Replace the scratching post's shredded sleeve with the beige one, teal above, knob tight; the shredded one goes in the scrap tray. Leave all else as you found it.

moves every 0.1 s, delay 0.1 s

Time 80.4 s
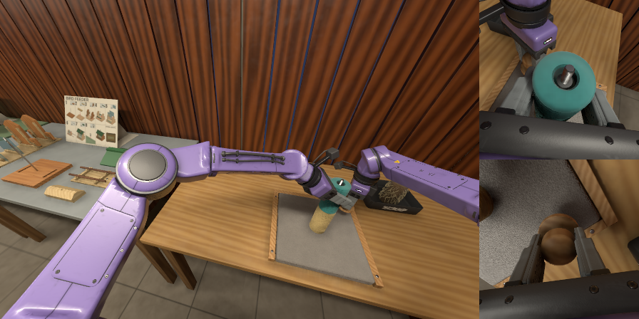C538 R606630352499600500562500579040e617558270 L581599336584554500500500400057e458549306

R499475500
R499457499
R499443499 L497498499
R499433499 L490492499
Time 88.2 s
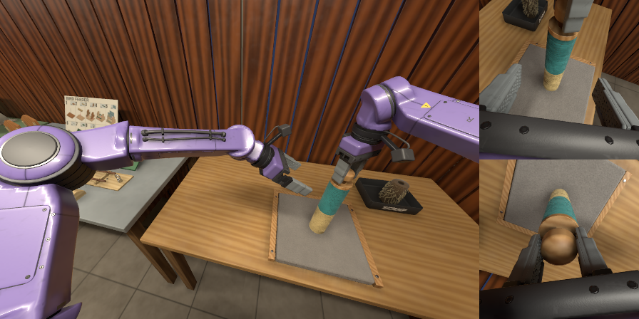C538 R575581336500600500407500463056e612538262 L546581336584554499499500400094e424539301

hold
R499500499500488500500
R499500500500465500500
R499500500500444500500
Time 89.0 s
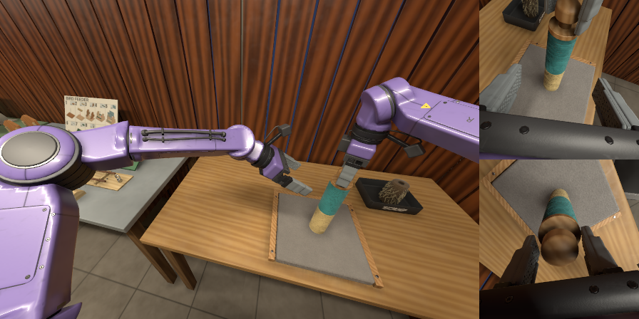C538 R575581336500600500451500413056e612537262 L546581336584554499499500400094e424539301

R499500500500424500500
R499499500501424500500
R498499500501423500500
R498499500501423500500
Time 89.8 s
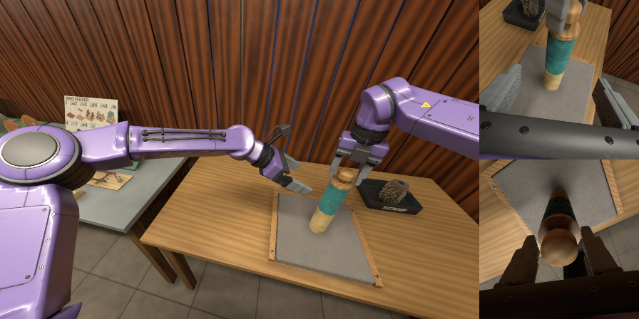C538 R575581336500600500591500459056e611536261 L546581336584554499499500400094e424539301

R499500500500423500500
R499500500500423500500
R499500500500423500500
R499499500500424500500
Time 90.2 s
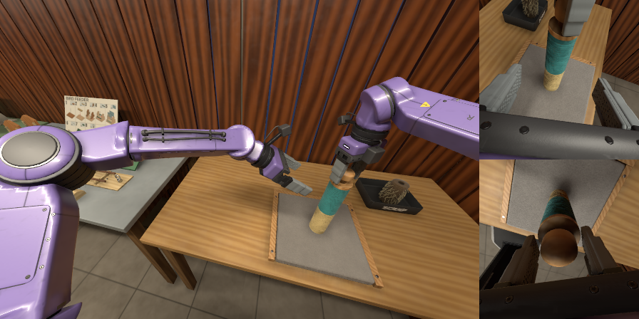C538 R575581336500600500592500540056e611535261 L546581336584554499499500400094e424539301

R499499500500424500500
R499499500500424500500
R499500500500424500500
R499500500500423500500
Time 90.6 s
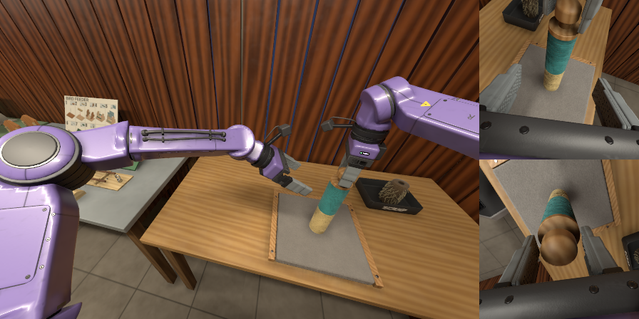C538 R575581336500600500532500595056e610535261 L546581336584554499499500400094e424539301

R499500500500423500500
R499500500500423500500
R499500500500424500500
R499500500500436500500
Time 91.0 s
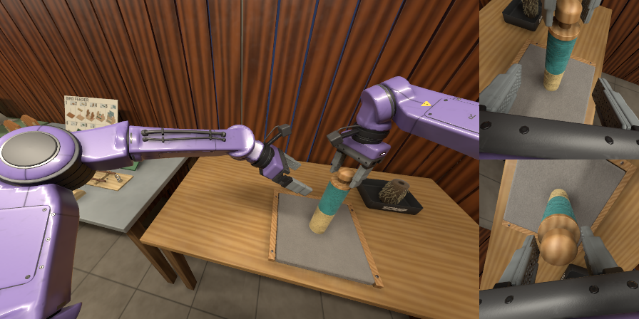C538 R575581336500600500452500587056e610535261 L546581336584554499499500400094e424539301

R499500500500458500500
hold
hold
R499500500500498500460
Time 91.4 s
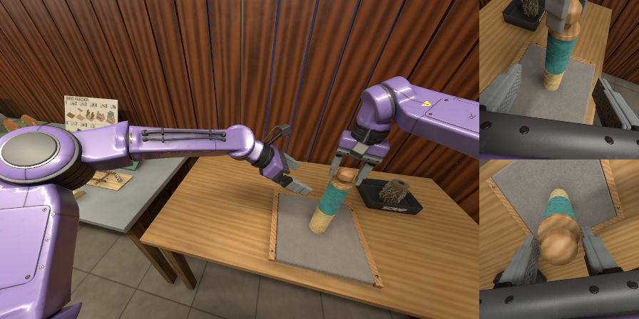C538 R575581336500600500412500548056e610535261 L546581336584554499499500400094e424539301

R499500500500500500460
R499500500500500500460
R498500500500500500490
R498500500500513500490
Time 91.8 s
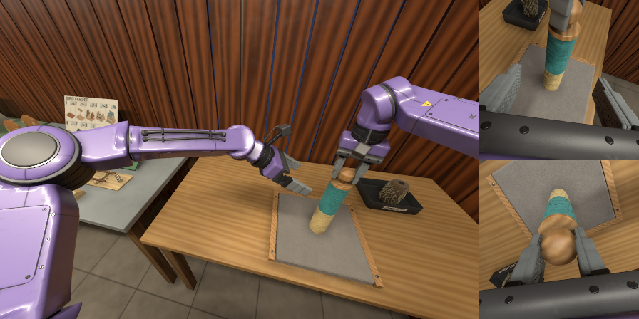C538 R575581336500600500412500547040e610535261 L546581336584554499499500400094e424539301

R498500500500535500490
R498500500500556500500
R498500500500569500500
R498500500500574500500
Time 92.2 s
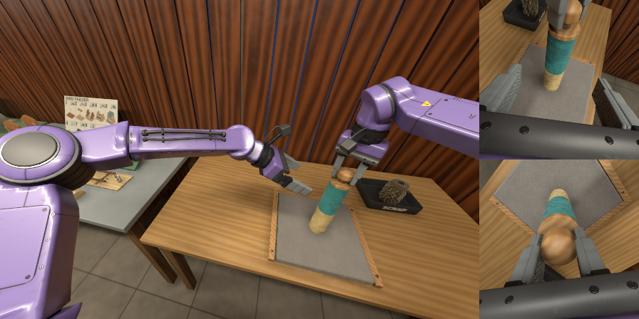C538 R575581336500600500435500576040e610535261 L546581336584554499499500400094e424539301

R498500500500576500500
R498500500500576500500
R498500500500576500500
R498500500500576500500
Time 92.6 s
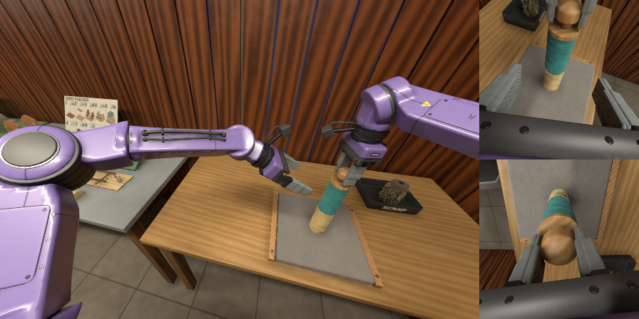C538 R575581336500600500511500599040e610535261 L546581336584554499499500400094e424539301

R498500500500577500500
R498500501500577500500
R498500501500577500500
R498500501500577501500
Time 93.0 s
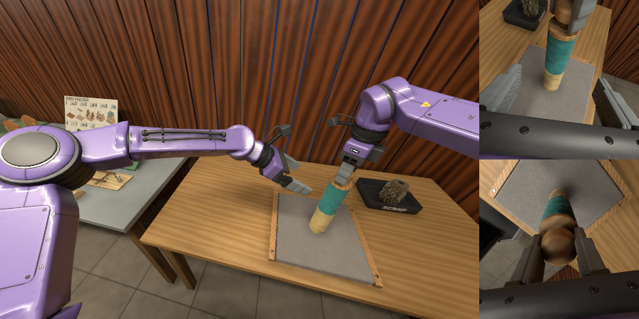C538 R575581336500600500581500559040e610535261 L546581336584554499499500400094e424539301

R498500501500577501500
R498500501500576501500
R499500501500576501500
R499500501500576501500
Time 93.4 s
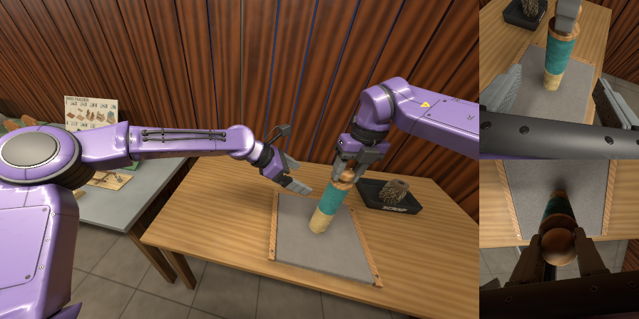C538 R575581336500600500598500480040e611536261 L546581336584554499499500400094e424539301

R499500501500577501500
R499500501500577500500
R499500501500577500500
R499500501500577500500
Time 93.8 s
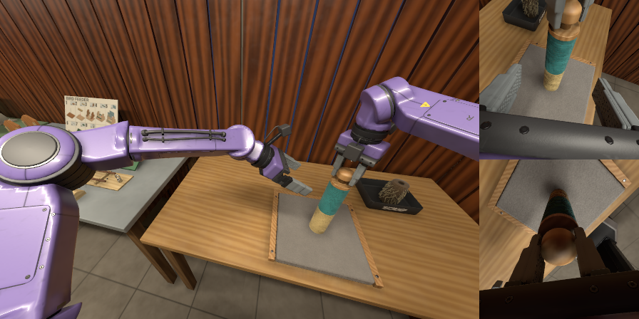C538 R575581336500600500551500414040e611536262 L546581336584554499499500400094e424539301

R499500501500577500500
R499500501500576500500
R499500501500576500500
R499500501500576500500
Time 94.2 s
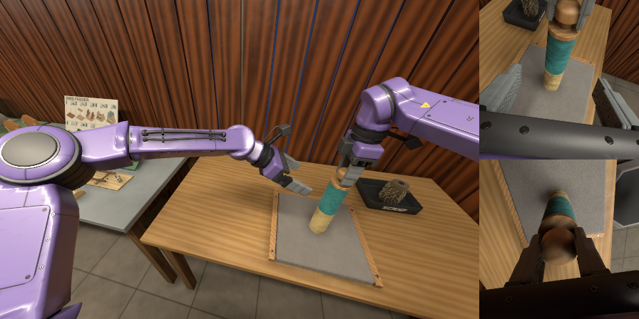C538 R575581336500600500471500404040e611537262 L546581336584554499499500400094e424539301

R499500500500577500500
R499500500500564500500
R499500500500542500500
R499500500500521500500
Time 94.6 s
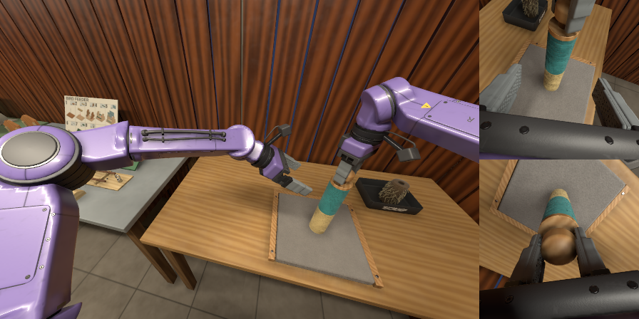C538 R575581336500600500412500452040e612537262 L546581336584554499499500400094e424539301

hold
hold
hold
hold
R499500500500500500516
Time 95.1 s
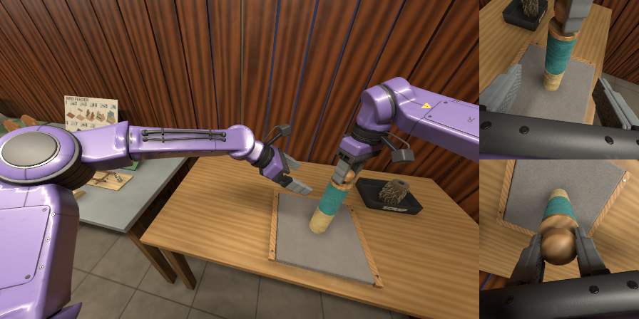C538 R575581336500600500407500463040e612537262 L546581336584554499499500400094e424539301

hold
hold
hold
R499500500500496500500
R498500500500477500500
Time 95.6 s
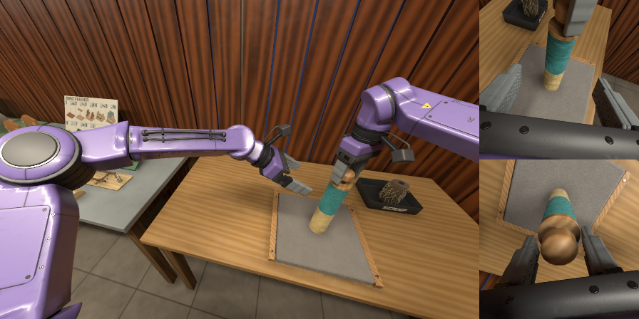C538 R575581336500600500407500463056e612537262 L546581336584554499499500400094e424539301

R499500500500454500500
R499500500500436499500
R499500500500428499500
R499500500500425500500
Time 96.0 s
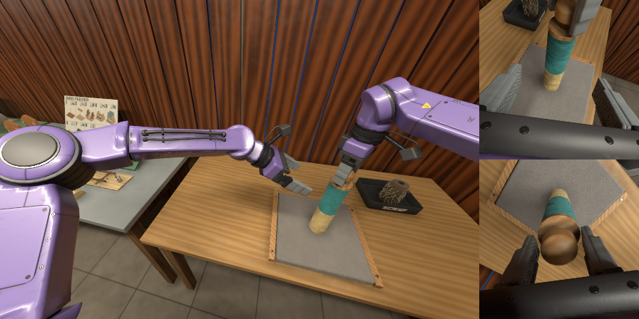C538 R575581336499600500427500432056e612537262 L546581336584554499499500400094e424539301

R498500500500424500500
R499500500500424500500
R499500501501423500500
R499500500501423500500
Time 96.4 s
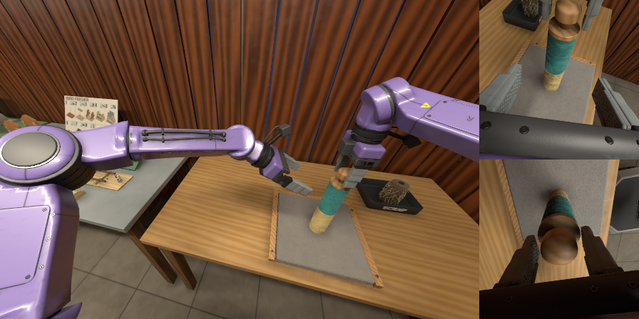C538 R575581336500600500500500400056e611536262 L546581336584554499499500400094e424539301

R499500500501423500500
R499500500500424500500
R499500500500424500500
R499500500500424499500
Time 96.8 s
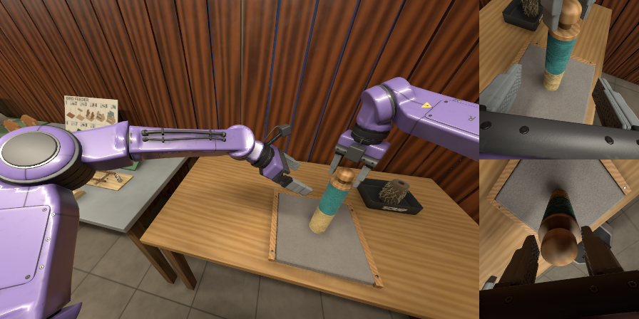C538 R575581336500600500574500433056e611536261 L546581336584554499499500400094e424539301

R499500500500424500500
R499500500500423500500
R499500500500423500500
R499499500501423500500
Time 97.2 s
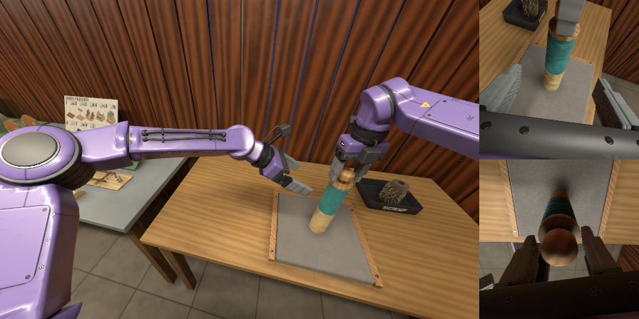C538 R575581336500600500600500509056e611535261 L546581336584554499499500400094e424539301

R499500500501424500500
R499500500500424500500
R499500500500424500500
R499500500500423500500
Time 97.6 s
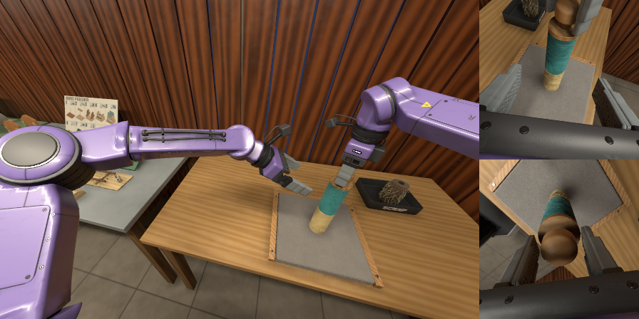C538 R575581336500600500560500580056e611535261 L546581336584554499499500400094e424539301

R499500500500423500500
R499500500500423500500
R499500500500424500500
R499500500500424500500
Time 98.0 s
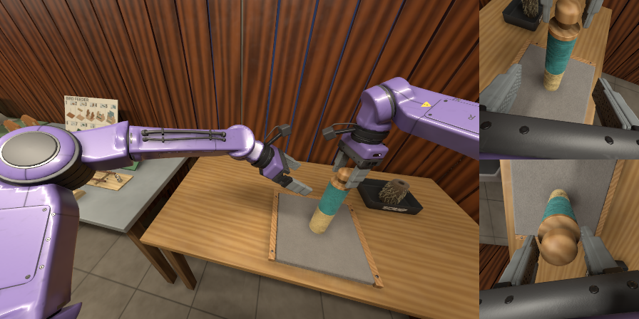C538 R575581336500600500481500598056e610535261 L546581336584554499499500400094e424539301

R499500500500428500500
R499500500500447500500
R499500500500469500500
hold
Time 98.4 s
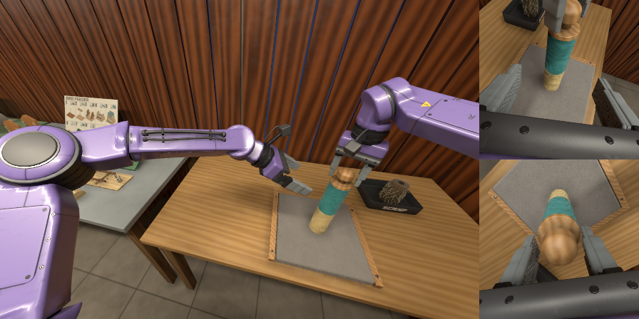C538 R575581336500600500418500557056e610535261 L546581336584554499499500400094e424539301

R498500501500496500460
R498500501500499500460
R499500500500500500460
R499500500500500500490
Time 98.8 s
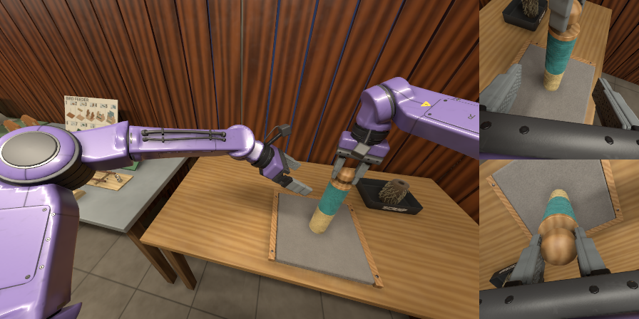C538 R575581336500600500412500547040e610535261 L546581336584554499499500400094e424539301

R499500500500504500490
R499500500500523500490
R499500500500546500500
R498500500500564500500
R498500500500572500500
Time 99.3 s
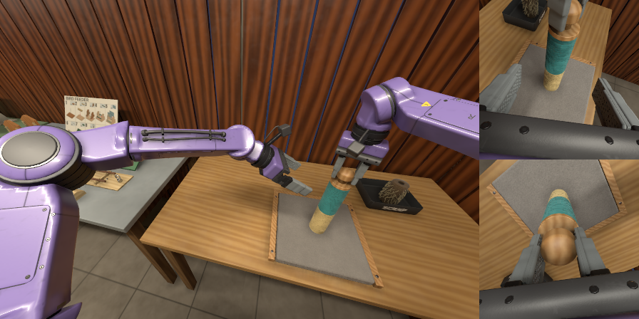C538 R575581336499600500422500563040e610535261 L546581336584554499499500400094e424539301

R498500500500575500500
R498500500500576500500
R498500500500576500500
R498500500500576500500
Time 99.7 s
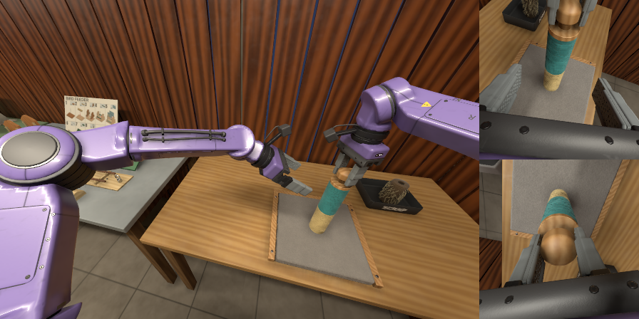C538 R575581336500600500490500600040e610535261 L546581336584554499499500400094e424539301

R498500500499577500500
R498500501499577500500
R498500501499577500500
R498500501500577500500
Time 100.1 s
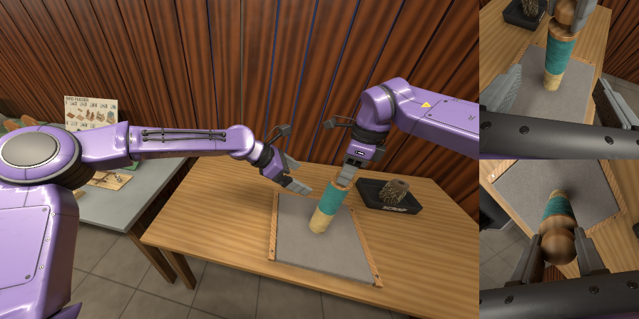C538 R575581336500600500567500574040e610535261 L546581336584554499499500400094e424539301

R498500501500577500500
R499500501500577501500
R499500501500576501500
R499500501500576500500
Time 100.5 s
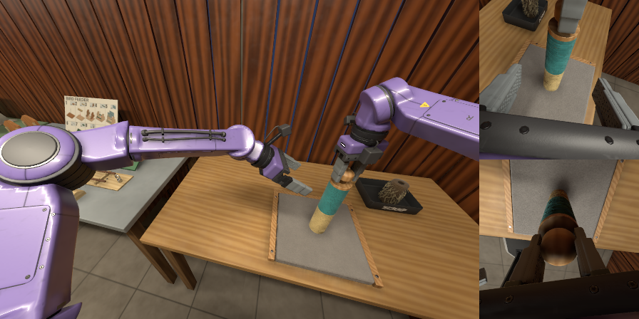C538 R575581336500600500600500500040e610535261 L546581336584554499499500400094e424539301

R499500501500576500500
R499500501500577500500
R499500501500577500500
R499500501500577500500
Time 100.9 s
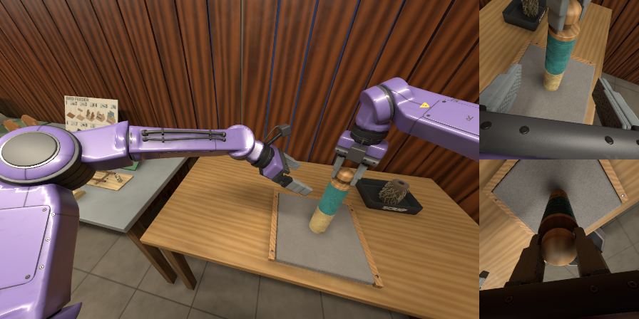C538 R575581336500600500568500426040e611536262 L546581336584554499499500400094e424539301

R499500501500577500500
R499500501500577500500
R499500501500577500500
R499500501500576500500
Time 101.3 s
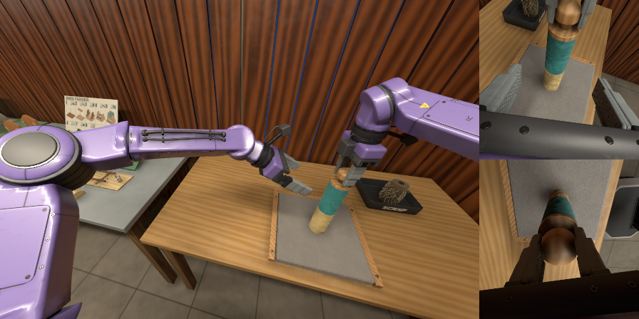C538 R575581336500600500491500400040e611536262 L546581336584554499499500400094e424539301

R499500500500576500500e504506500
R499500500500572500500
R499500500500554500500
hold
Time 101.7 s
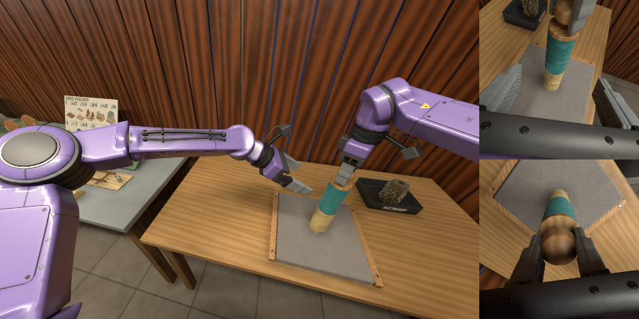C538 R575581336500600500421500439040e612537262 L546581336584554499499500400094e424538301

R499500500500513500500
hold
hold
hold
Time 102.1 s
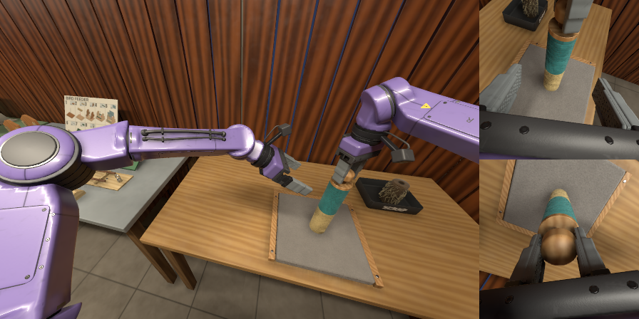C538 R575581336500600500407500463040e612538262 L546581336584554499499500400094e424538301

R499500500500500500516
hold
hold
hold
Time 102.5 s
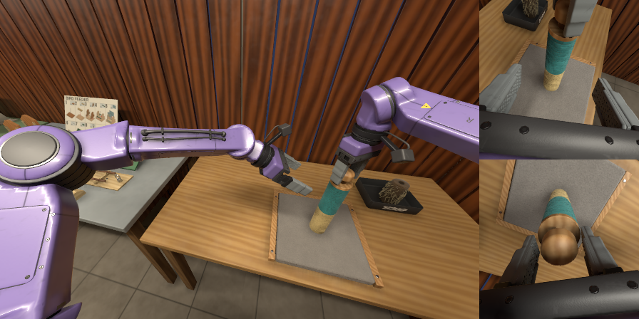C538 R575581336500600500407500463056e612538262 L546581336584554499499500400094e424538301

R498500500500488500500
R498500500500466500500
R499500500500444500500
R499500500500431500500
R499500500501426500500
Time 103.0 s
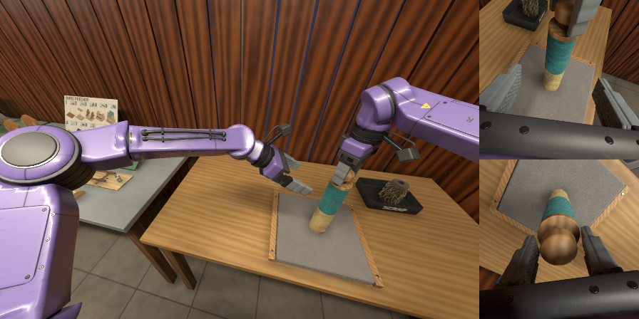C538 R575581336500600500421499439056e612537262 L546581336584554499499500400094e424538301

R499500500501424500500
R499500500501424500500
R499500500500423499500
R499500500500423499500
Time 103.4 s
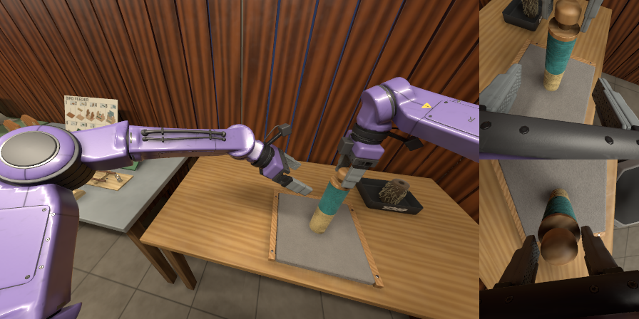C538 R575581336499600500490500401056e612537262 L546581336584554499499500400094e424538301

R499500500500423499500
R499499500500424500500
R499500500500424500500
R499500501500424500500
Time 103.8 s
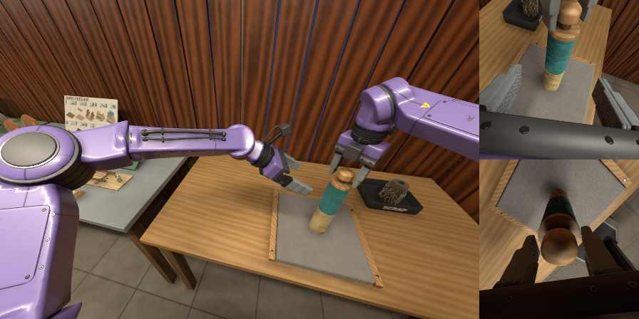C538 R575581336500600500567500426056e611536261 L546581336584554499499500400094e424538301

R499500501500423500500
R499500500500423500500
R499500500500423500500
R499500500500424500500
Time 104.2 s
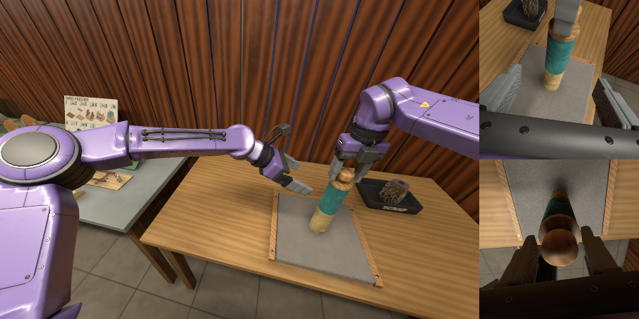C538 R575581336500600500600500499056e611536261 L546581336584554499499500400094e424538301

R499500500500424500500
R499500500500424500500
R499500500500424500500
R499500500500423500500
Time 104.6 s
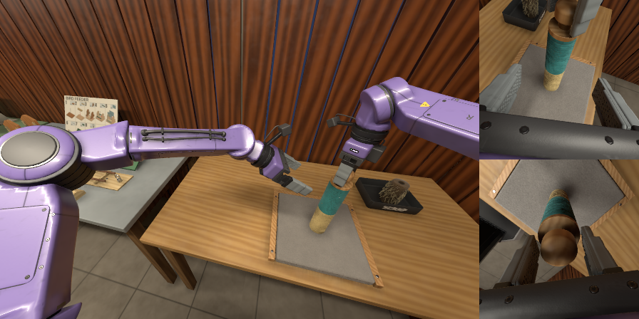C538 R575581336500600500568500573056e610535261 L546581336584554499499500400094e424538301

R499500500500423500500
R499500500500423500500
R499500500500424500500
R499500500500424500500
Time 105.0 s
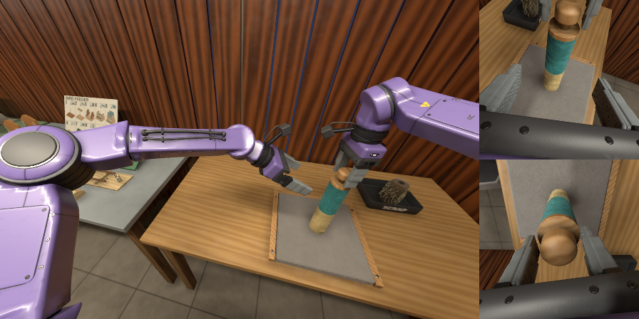C538 R575581336500600500491500600056e610535261 L546581336584554499499500400094e424538301

R499500500500424500500
R499500500500436500500
R499500500500458500500
hold
